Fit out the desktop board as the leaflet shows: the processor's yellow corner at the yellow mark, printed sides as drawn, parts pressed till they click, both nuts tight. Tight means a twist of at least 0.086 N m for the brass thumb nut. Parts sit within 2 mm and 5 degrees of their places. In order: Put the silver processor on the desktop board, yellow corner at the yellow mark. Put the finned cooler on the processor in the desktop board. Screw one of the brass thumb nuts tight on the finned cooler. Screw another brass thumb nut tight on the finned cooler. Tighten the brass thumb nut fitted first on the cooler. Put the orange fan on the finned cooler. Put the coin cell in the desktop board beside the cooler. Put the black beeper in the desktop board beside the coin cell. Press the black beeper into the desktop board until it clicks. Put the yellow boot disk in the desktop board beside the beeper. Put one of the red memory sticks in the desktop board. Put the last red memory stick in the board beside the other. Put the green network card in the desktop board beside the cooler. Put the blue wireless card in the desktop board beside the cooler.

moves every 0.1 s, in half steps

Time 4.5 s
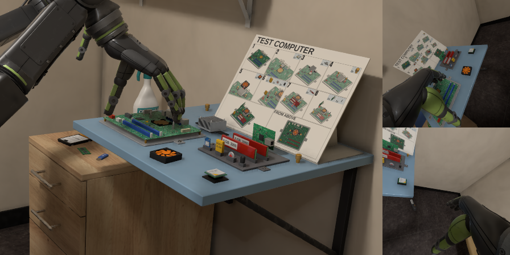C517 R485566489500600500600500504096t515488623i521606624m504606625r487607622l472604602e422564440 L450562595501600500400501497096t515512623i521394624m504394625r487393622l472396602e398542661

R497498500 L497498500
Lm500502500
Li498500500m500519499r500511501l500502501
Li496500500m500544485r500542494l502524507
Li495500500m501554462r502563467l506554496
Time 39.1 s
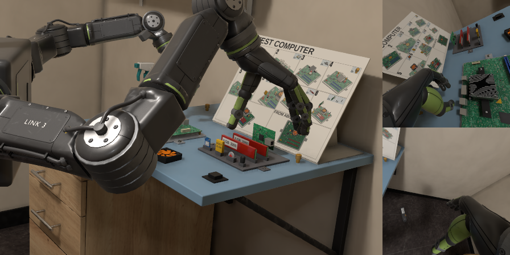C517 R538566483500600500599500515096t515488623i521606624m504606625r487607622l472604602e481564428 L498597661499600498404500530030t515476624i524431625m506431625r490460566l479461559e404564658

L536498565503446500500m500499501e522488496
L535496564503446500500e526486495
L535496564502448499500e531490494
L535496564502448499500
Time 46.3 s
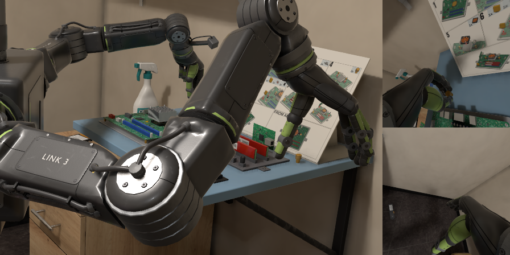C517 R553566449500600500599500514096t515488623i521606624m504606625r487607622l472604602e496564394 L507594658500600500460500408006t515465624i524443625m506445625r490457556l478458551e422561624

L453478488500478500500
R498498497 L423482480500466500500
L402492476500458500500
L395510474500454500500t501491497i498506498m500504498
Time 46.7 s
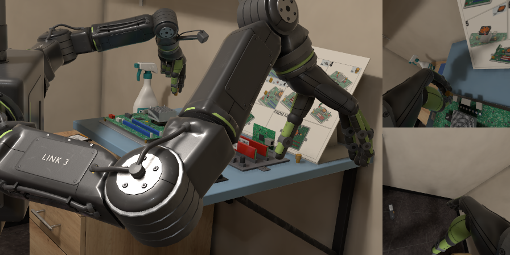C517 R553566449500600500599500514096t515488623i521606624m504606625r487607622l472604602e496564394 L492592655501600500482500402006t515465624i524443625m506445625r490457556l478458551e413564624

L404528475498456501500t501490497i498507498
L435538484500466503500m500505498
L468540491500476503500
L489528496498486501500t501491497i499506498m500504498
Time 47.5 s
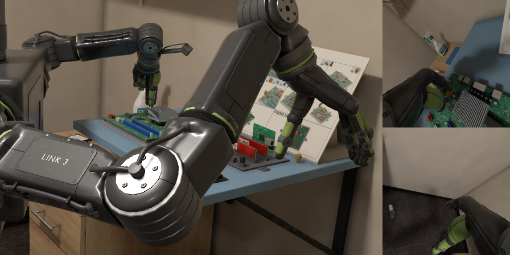C517 R553566449500600500599500514096t515488623i521606624m504606625r487607622l472604602e496564394 L477601651501600500511500401006t516466624i524443625m506446625r490457556l478458551e404568624

hold
L499500498501500502500
L499502498502500503500
L500502497502502503500
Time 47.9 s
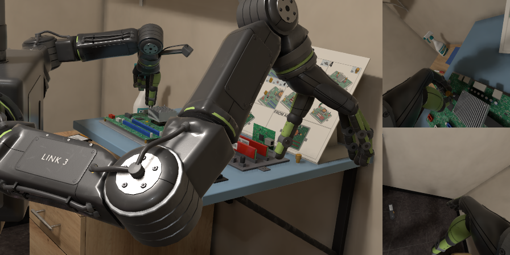C517 R553566449500600500599500514096t515488623i521606624m504606625r487607622l472604602e496564394 L477602651499600500511500401007t516466624i524443625m506445625r490457556l478458551e404568624

L499502496504502502500
L498504497
L499504498
L499504498
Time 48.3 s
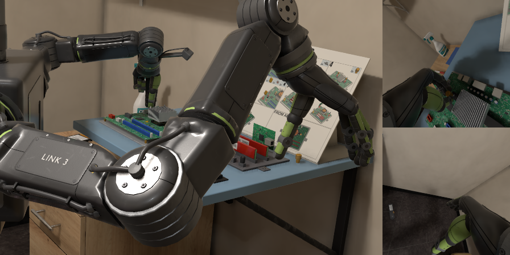C517 R553566449500600500599500514096t515488623i521606624m504606625r487607622l472604602e496564394 L477603651498600502510502400007t516466624i524443625m506445625r490457556l478458551e404568624

L499504498
L499506498
L499504498
hold
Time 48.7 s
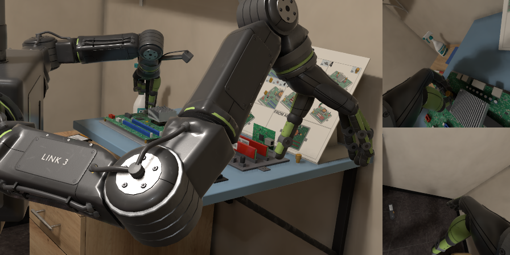C517 R553566449500600500599500514096t515488623i521606624m504606625r487607622l472604602e496564394 L477605651498600502510502400007t516466624i524443625m506445625r490457556l478458551e404568624

L499498498
hold
hold
L500496497497522500500t500492497m500503498
L500496497496550498500t500491497i498506498m500504498
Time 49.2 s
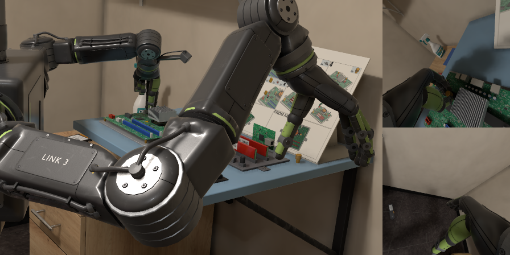C517 R553566449500600500599500514096t515488623i521606624m504606625r487607622l472604602e496564394 L477605651498600501498501400006t516465624i524442625m506445625r490457556l478458551e403569624

L499496496496578495500e436532485
L499496496498596497500
L499496496499604498500t500490497i499508497
L499496496499604498500t500488496i499509497m499506497
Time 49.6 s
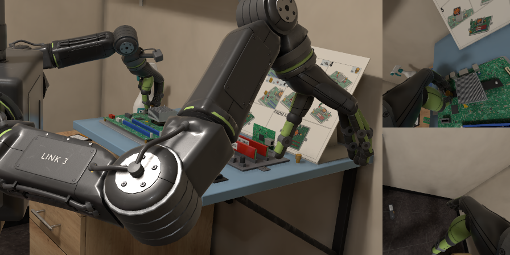C517 R553566449500600500599500514096t515488623i521606624m504606625r487607622l472604602e496564394 L477605651499600500433499426006t516465624i524442626m507445625r490457556l478458551e389575620

L499496496499602498500t500488496
L499496496499598498500
L499496496500568497500
L501494494500530497500
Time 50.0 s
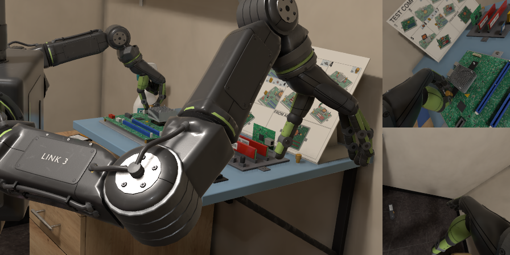C517 R553566449500600500599500514096t515488623i521606624m504606625r487607622l472604602e496564394 L477605651500600501403500475005t515465624i524443626m506445625r490457556l478458551e386576619

hold
hold
L499496498500500500500
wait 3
L499498498
hold
hold
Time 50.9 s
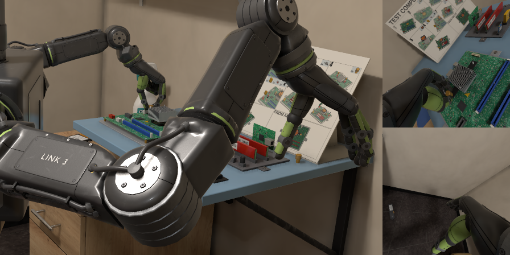C517 R553566449500600500599500514096t515488623i521606624m504606625r487607622l472604602e496564394 L477605651501600501403501476005t515465624i524443626m506446625r490457556l478458551e386576619

hold
L499496496500498500500t501490497i498508497m500505498
L498494494498492501500t500496499i499503499m500502499
L498496494498470501500t500501500i500499500m500499500
L499496496500450500500t500503500i500497500m500498500
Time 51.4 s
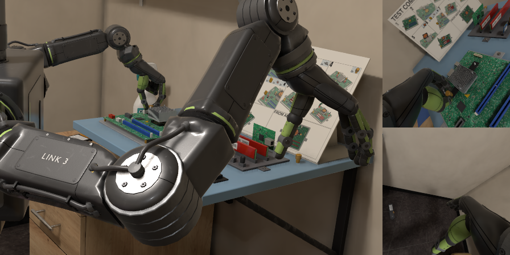C517 R553566449500600500599500514096t515488623i521606624m504606625r487607622l472604602e496564394 L477605651500600500406500466007t515465624i524442626m506444625r490457556l478458551e386576619

L499496496500446500500t501505500i500495500m500496500
L499496498501456502500t501506500i500493499m500492499r500502503l501502502
L492498509501476502500t500503500i500495500m500492499r500503504l501503503
L482498516500492500500i500498500r500502506l500502505
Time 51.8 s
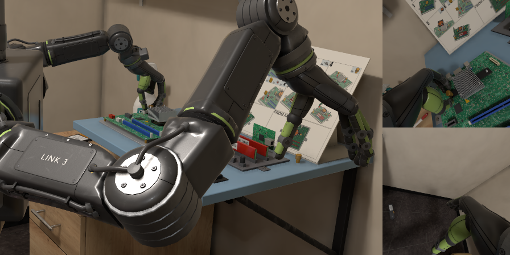C517 R553566449500600500599500514096t515488623i521606624m504606625r487607622l472604602e496564394 L477605652500600500420500439021t515471624i524435625m506436625r490459559l479460553e385575619

L474498505500498500500m500499500e484514492
L475496486l501500503
L489496478m500501501r500500502l501500502
L502498479i499506499r500500502
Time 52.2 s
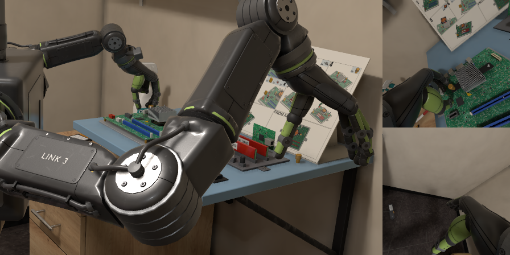C517 R553566449500600500599500514096t515488623i521606624m504606625r487607622l472604602e496564394 L473605652500600501421501438025t515471624i524427627m506435625r490460563l479461557e382577617

L509498476i499510498r500500502l500500502
L511500474i499513498r500500502
L512500476i499515497
L513498480i498515497
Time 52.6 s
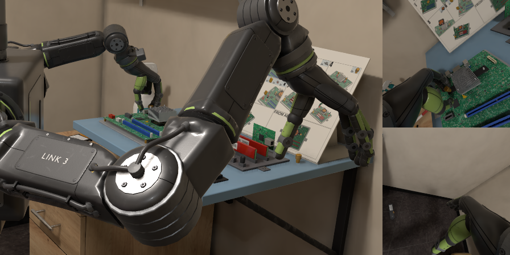C517 R553566449500600500599500514096t515488623i521606624m504606625r487607622l472604602e496564394 L475605649500600501422501438025t515471624i525430626m505432626r490460566l479461559e383576618

L522498493i498514497m501504499
L530500513m501508498
L509500528i500499500m501508497
L480500533i501493502m501502499
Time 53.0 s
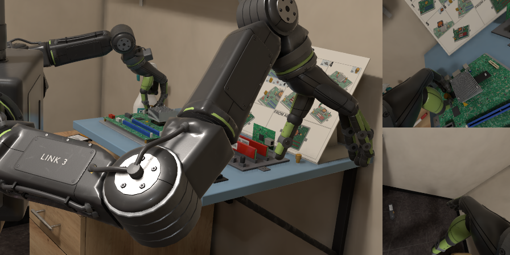C517 R553566449500600500599500514096t515488623i521606624m504606625r487607622l472604602e496564394 L479605651499600500421500439016t515471624i523443624m506437625r490460566l479461559e387574619

L464498512i501493501m500499500
L463496488i500495501m500498501
L482496476
L500498477e496506498
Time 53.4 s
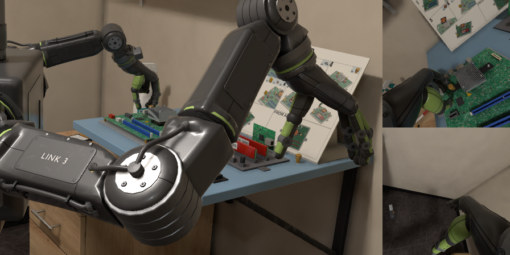C517 R553566449500600500599500514096t515488623i521606624m504606625r487607622l472604602e496564394 L473605652500600501421501438024t515471624i524427627m506436625r490460566l479461559e382576617

L510500477i500510498e507506502
L511500474i500512498
L511498474i500515497
L513498478i499515497
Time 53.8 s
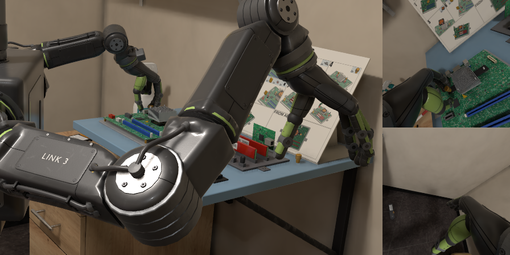C517 R553566449500600500599500514096t515488623i521606624m504606625r487607622l472604602e496564394 L475605649500600501422500438025t515471624i525429626m505432626r490460566l479461559e383576618

L525498494i498515497
L531498512m501507498
L509498528i499500500m501507498
L480500533i501494501m500502499
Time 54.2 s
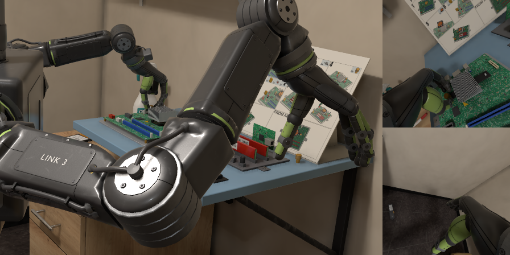C517 R553566448500600500599500514096t515488623i521606624m504606625r487607622l472604602e496564394 L479605651499600500421500439017t515471624i523443624m506436625r490460566l479461559e387574619

L464498512i501493501m500499500
L463496488i501495501
L482496476
L500498477
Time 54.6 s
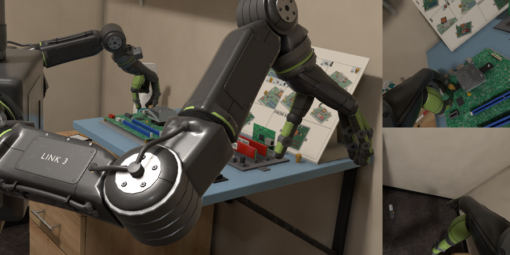C517 R553566449500600500599500514096t515488623i521606624m504606625r487607622l472604602e496564394 L472605652500600501421501438024t515471624i524427626m506435625r490460566l479461559e382576617

L509500476i499509499
L512500473i499512498
L511500474i499515497
L513498480i499515497
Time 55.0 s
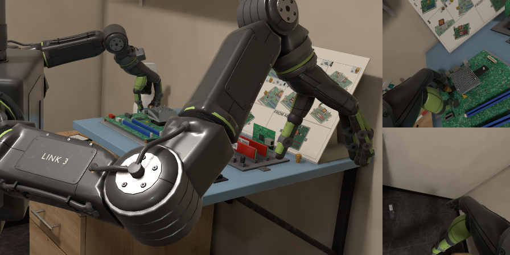C517 R553566449500600500599500514096t515488623i521606624m504606625r487607622l472604602e496564394 L475605649500600501422501438025t515471624i525429626m505432626r490460566l479461559e383576618

L525498494i498515497m501504500
L530500510i498511497
L508498527i499502500m501507499e514502505
L481498534i500494501m500502499e492512496
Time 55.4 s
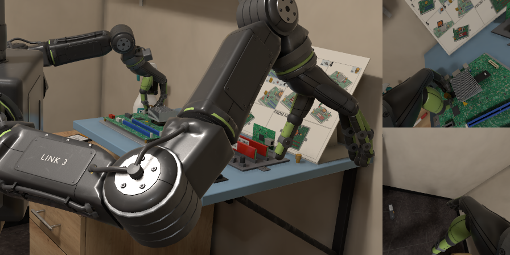C517 R553566448500600500599500514096t515488623i521606624m504606625r487607622l472604602e496564394 L478605651499600500421500439016t515471624i523443623m506436626r490460566l479461559e387574619

L465498514i501493502m500499500
L463498488i501494501
L482496476
L500498477i500504499
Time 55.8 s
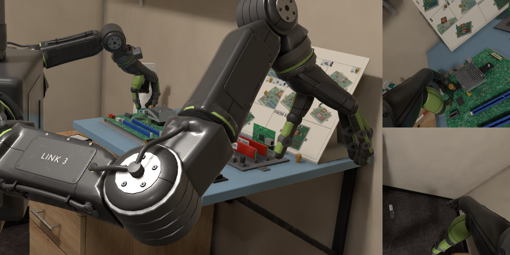C517 R553566449500600500599500514096t515488623i521606624m504606625r487607622l472604602e496564394 L472605652500600501421501438024t515471624i524428626m506435625r490460566l479461559e382577617

L509500476i500509499
L514500472i500512498
L512500473i499515498
L513498480i498515497
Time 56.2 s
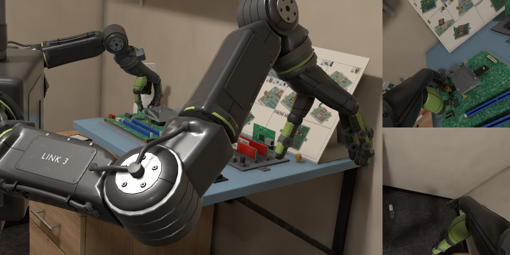C517 R553566449500600500599500514096t515488623i521606624m504606625r487607622l472604602e496564394 L475605649500600501422501438025t515471624i525429627m505433626r490460566l479461559e383576618

L525498494i498514497m501503499
L530498510i498512496m501506498
L508498527i499502499m501506498
L484500535i500495501
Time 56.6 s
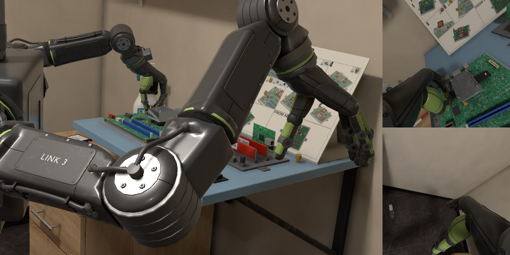C517 R553566448500600500599500514096t515488623i521606624m504606625r487607622l472604602e496564394 L478605651499600500421500439016t515471624i523443623m506436625r490460566l479461559e387574619

L481498524i501493502m500499500
Li501495502
L499496498m500499501
Li500499500
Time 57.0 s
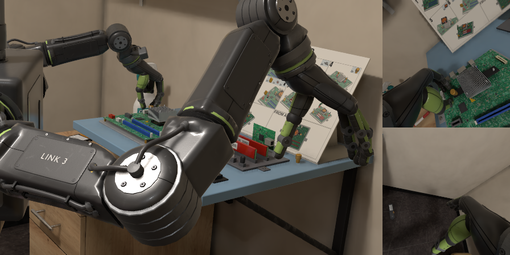C517 R553566449500600500599500514096t515488623i521606624m504606625r487607622l472604602e496564394 L476605654500600500421500439020t515471624i524436626m506435625r490460566l479461559e385575619

hold
hold
L502498499
hold
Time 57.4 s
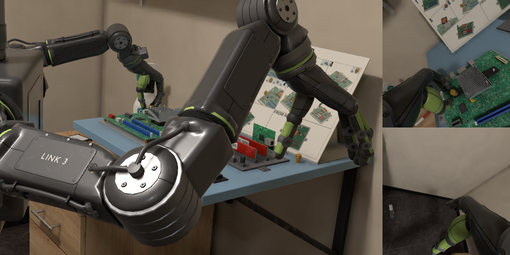C517 R553566449500600500599500514096t515488623i521606624m504606625r487607622l472604602e496564394 L476605655500600500421500439020t515471624i524435625m506435626r490460566l479461559e385575619

hold
hold
L483498488
L472498476e473518488
L482496476
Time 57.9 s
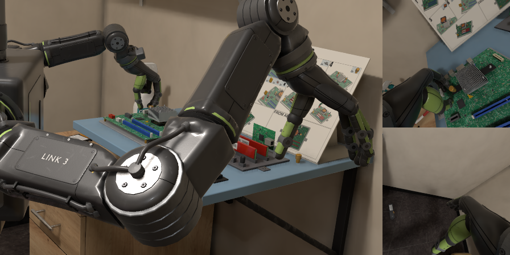C517 R553566449500600500599500514096t515488623i521606624m504606625r487607622l472604602e496564394 L473605652500600500421500439022t515471624i524431626m506435626r490460566l479461559e383576618

L500498477
L510498477i500509499
L514498475i500511498
L512498476i499514498
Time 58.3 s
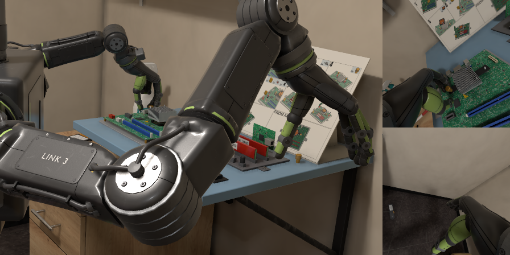C517 R553566449500600500599500514096t515488623i521606624m504606625r487607622l472604602e496564394 L474605649500600501421500438025t515471624i525428627m506434626r490460566l479461559e383576618

L513498480i498514497
L524500495i498513497
L530500513m501507498
L509498528i500499500m500507497
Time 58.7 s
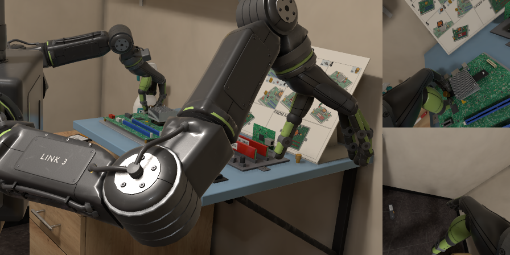C517 R553566449500600500599500514096t515488623i521606624m504606625r487607622l472604602e496564394 L479605649500600500421500439018t515471624i523442624m506435626r490460566l479461559e387575619

L478498534i501494501m500502499
L462498513m500499500
L465498486i500496501m500498501
L483496478i500498501
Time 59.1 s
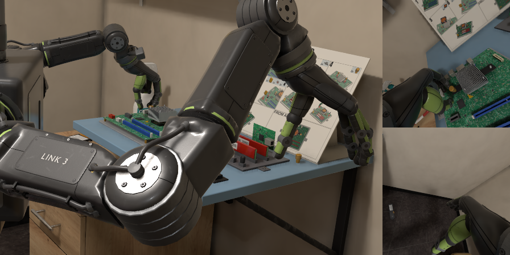C517 R553566449500600500599500514096t515488623i521606624m504606625r487607622l472604602e496564394 L473605653500600500421500439022t515471624i524431626m506436625r490460566l479461559e383576618

L500498477
L510500477i500509498
L514500475i500511498e507506502
L512500476i500514497
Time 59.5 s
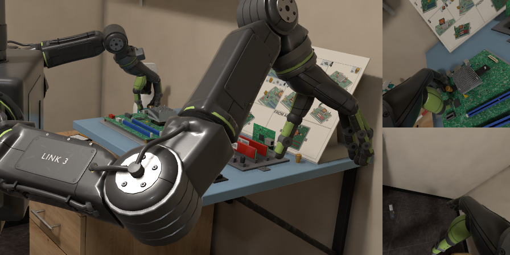C517 R553566449500600500599500514096t515488623i521606624m504606625r487607622l472604602e496564394 L474605649500600501421500438025t515471624i525428627m506435625r490460566l479461559e383576618

L513498480i499514497
L525498494i498513497m501503499
L531498512m501506498
L509498528i499499500m501506498
